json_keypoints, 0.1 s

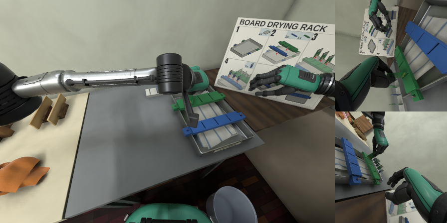R 552 -316 106, 48 39 -79, 29 78 56, 20, tips 15 29 124, 23 64 125, 6 64 125, -10 40 66, -21 39 59. L 550 -72 97, 57 13 -81, -38 92 -12, 0, tips 15 -43 124, 17 -53 125, 6 -45 63, -10 -43 56, -22 -42 50. Base. Head 1 32. Camera 215 2 370, 65 2 -76, 2 -100 -1
{"right": {"points": [494.9, -362.1, 200.3, 546.2, -331.3, 94.4, 557.7, -300.0, 116.6], "thumb": [15.2, 29.1, 124.2], "index": [23.3, 63.8, 125.4], "middle": [6.3, 64.3, 125.2], "ring": [-9.8, 40.0, 66.0], "little": [-21.5, 39.2, 59.4]}, "left": {"points": [481.2, -88.1, 193.7, 546.1, -63.1, 95.4, 553.7, -81.4, 97.8], "thumb": [14.6, -42.9, 123.9], "index": [16.6, -52.6, 125.1], "middle": [6.1, -45.2, 62.8], "ring": [-10.1, -43.2, 55.8], "little": [-22.0, -42.0, 50.5]}, "base": [0.0, 0.0, 0.000], "head": [0.025, 0.565]}

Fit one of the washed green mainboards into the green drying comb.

{"right": {"points": [494.8, -362.0, 200.4, 546.1, -331.2, 94.5, 557.6, -299.9, 116.8], "thumb": [15.1, 29.3, 124.6], "index": [23.3, 64.0, 125.5], "middle": [6.3, 64.5, 125.3], "ring": [-9.9, 40.2, 65.2], "little": [-21.0, 38.9, 58.6]}, "left": {"points": [484.4, -89.8, 192.6, 548.1, -62.9, 94.1, 555.9, -81.2, 96.1], "thumb": [20.4, -69.0, 110.9], "index": [21.9, -26.9, 111.3], "middle": [6.1, -45.1, 62.6], "ring": [-10.2, -43.5, 55.8], "little": [-21.6, -42.0, 50.4]}}
